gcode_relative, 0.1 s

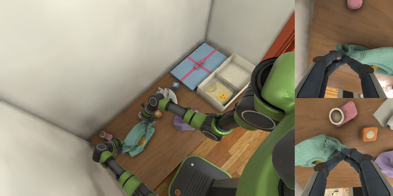R 529 -157 113, 3 7 -100, -39 -92 -7, 0, tips 0 -5 146, 12 4 146, -12 5 148. L 589 98 113, 0 1 -100, -2 -100 -1, 0, tips 0 3 144, 12 -7 146, -12 -1 145. Base. Camera 185 80 1257, 35 -29 -89, -83 -54 -15

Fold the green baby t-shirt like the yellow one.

T1 G91 G1 X1.2 Y-0.8 Z15.3 A-0.6 B-1.1 C0.0 S0.0
T2 G91 G1 X1.6 Y0.8 Z15.2 A0.6 B-0.2 C0.0 S0.0
